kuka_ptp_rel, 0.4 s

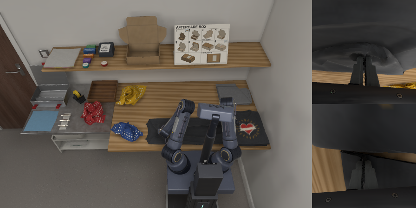R joints -31 46 -56 128 -49 -28 -44, 463 -270 830, 55 0 -83, -83 0 -55, 3. L joints -41 55 -65 145 -34 -51 36, 395 242 839, 65 0 -76, 1 100 0, 3. Torso joints 489. Base. Camera -720 259 2449, 66 3 -75, 1 -100 -3

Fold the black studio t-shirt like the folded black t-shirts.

R: PTP_REL {A1 -0.01, A2 0.35, A3 -0.27, A4 0.19, A5 0.68, A6 -0.81, A7 -0.60}
R: GRIP(1.3)
L: PTP_REL {A1 0.62, A2 0.76, A3 0.69, A4 0.14, A5 0.82, A6 -0.88, A7 -0.45}
L: GRIP(0.5)
